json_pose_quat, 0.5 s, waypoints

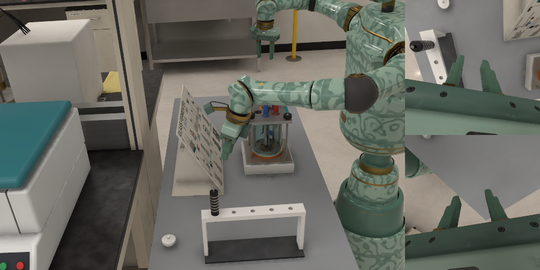R 389 -365 341, 0 0 -100, 88 -48 0, 44. L 586 313 294, 25 -9 -96, -36 -93 0, 31. Base. Camera 616 1402 982, 3 -87 -50, -100 0 -6
{"right": {"position": [0.389, -0.365, 0.341], "rotation": [0.001, 0.861, 0.509, 0.000], "gripper": 0.044}, "left": {"position": [0.586, 0.313, 0.294], "rotation": [0.023, 0.974, -0.182, 0.133], "gripper": 0.031}, "base": [0.000, 0.000, 0.000]}

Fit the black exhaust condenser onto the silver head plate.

{"right": {"position": [0.389, -0.366, 0.341]}, "left": {"position": [0.630, 0.429, 0.270], "rotation": [0.011, 0.981, -0.091, 0.170]}}
